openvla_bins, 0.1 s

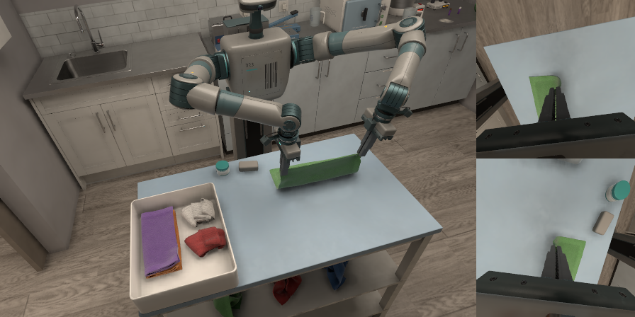R 170 47 1136, 4 67 74, -26 -71 66, 3. L 479 -25 1175, -12 70 71, 24 71 -66, 4. Base. Camera 1761, -7 -75 -66

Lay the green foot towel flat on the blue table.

130 137 127 130 127 128 0 130 137 127 130 128 129 12 128 128 128
